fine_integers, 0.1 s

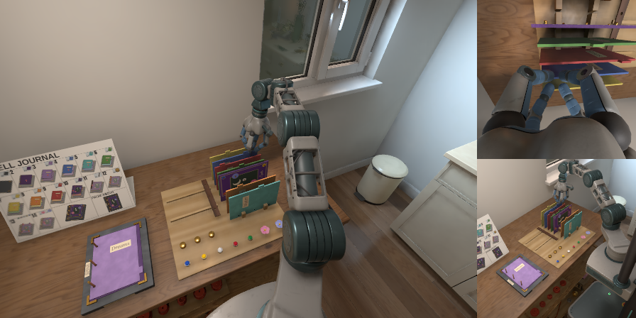R 683 -162 181, -1 14 -99, 66 74 10, 19, tips 0 -19 158, 19 0 158, 0 19 157, -19 0 158. Base. Camera 18 135 795, 69 -24 -69, -33 -94 0
68281,-16218,18136,-10898,-28762,-2004,1891,0,-1902,15756,1892,0,15767,0,1889,15745,-1896,0,15750,0,0,0

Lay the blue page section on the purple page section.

68500,-16833,18023,-10931,-28797,-1936,1908,0,-1928,15689,1888,0,15771,0,1906,15783,-1870,0,15746,0,0,4
